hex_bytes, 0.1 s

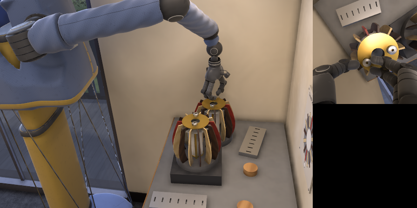R 224 840 1461, 1 100 0, -74 0 -67, 25, tips 0 -24 159, 15 23 160, -15 23 160. Base. Camera 1071, -5 51 86, 100 10 0

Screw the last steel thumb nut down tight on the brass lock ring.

7FA7FF804804801563D66800800800800800800800800800800800800
